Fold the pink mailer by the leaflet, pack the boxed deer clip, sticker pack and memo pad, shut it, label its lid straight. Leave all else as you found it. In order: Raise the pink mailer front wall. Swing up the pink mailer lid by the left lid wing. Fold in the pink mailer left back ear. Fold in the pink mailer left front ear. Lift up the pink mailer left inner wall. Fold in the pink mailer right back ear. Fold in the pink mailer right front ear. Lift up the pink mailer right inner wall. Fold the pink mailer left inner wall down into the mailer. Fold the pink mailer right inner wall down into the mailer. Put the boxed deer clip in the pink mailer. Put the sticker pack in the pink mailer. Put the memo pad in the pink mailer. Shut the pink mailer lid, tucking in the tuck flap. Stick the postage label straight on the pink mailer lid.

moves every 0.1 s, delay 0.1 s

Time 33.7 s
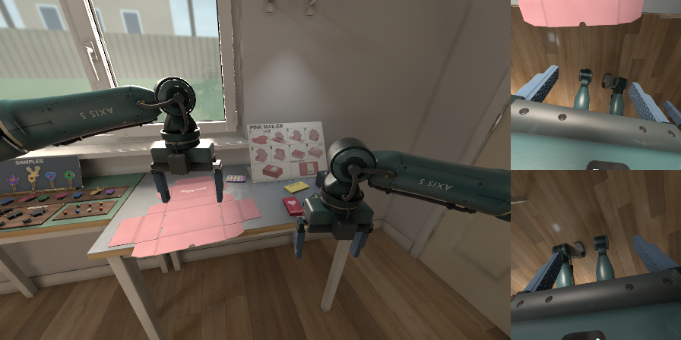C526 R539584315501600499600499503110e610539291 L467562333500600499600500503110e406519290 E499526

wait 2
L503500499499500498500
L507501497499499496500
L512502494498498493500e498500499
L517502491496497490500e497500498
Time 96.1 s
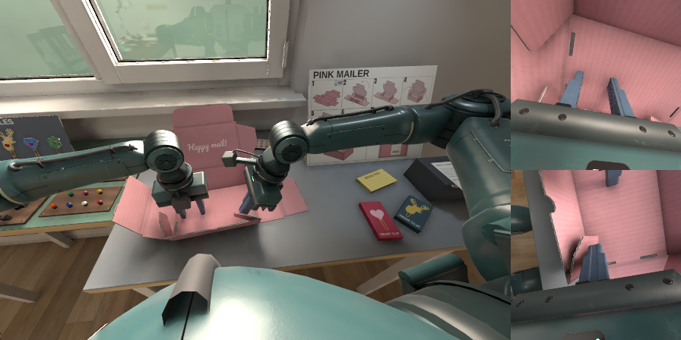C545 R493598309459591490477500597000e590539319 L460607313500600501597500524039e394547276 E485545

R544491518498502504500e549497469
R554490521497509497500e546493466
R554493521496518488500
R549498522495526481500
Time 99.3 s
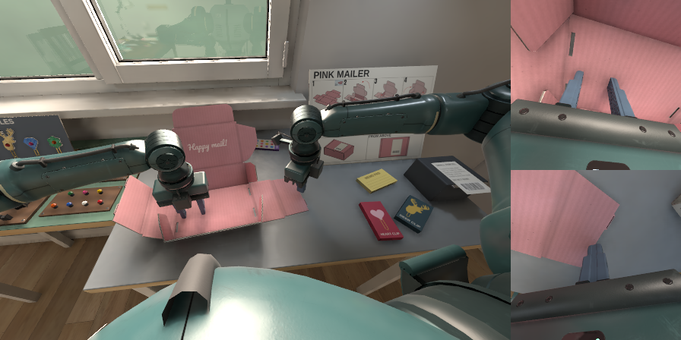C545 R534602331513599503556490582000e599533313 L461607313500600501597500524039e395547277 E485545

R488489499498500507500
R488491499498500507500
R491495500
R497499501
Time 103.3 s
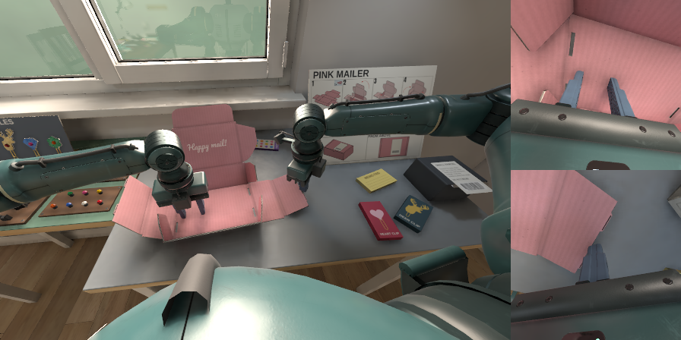C545 R535600331512599503557491582000e600533312 L460607313500600501597500524039e394547277 E485545

R481489497498499510500
R485491498498500508500
R492494499498500505500
hold
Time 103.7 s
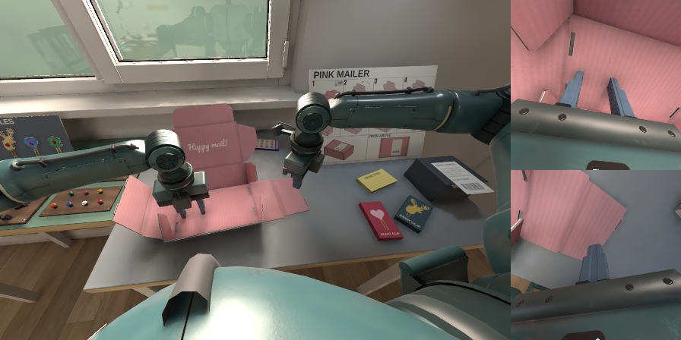C545 R529596329502600500557499582000e601533312 L460607313500600501597500524039e395547277 E485545

R499501502
hold
R502502502
R517505505
R531509508
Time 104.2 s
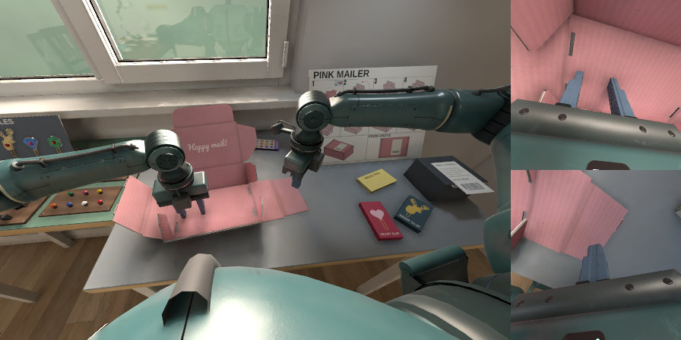C545 R529596330501600500557499582000e602533312 L460607313500600501597500524039e395547277 E485545

R528516507e521505483
R516520505500500500500e510504491
R506514503
hold
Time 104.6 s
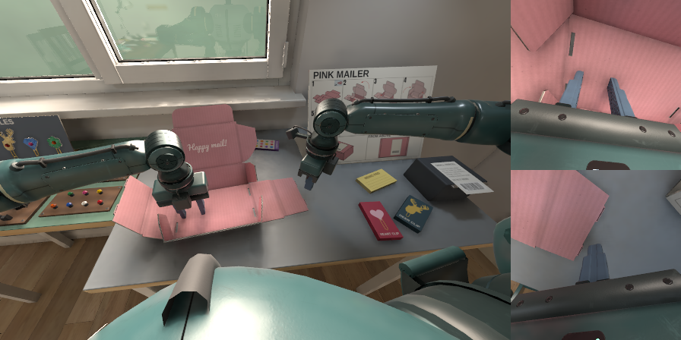C545 R539601332501600500556500583000e609535306 L460607313500600501597500524039e394547277 E485545

hold
R500501501
R500502502500500499500
R499508502502500491500 L500518499
R499513501503500484500 L500520499
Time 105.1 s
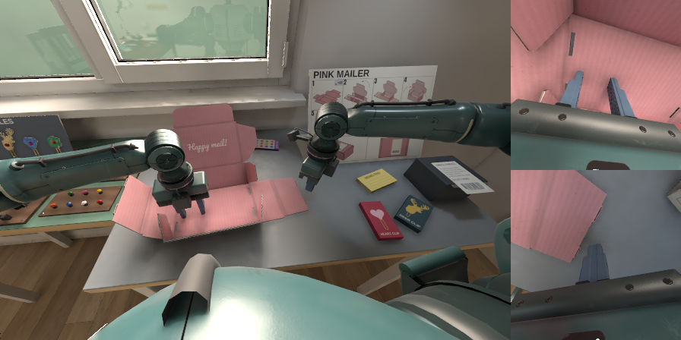C545 R540602332501600500557499582000e609535306 L460607313500600501597500524039e395547277 E485545

R498515501503500488500
R499513501501500495500
R497509501
R495505501
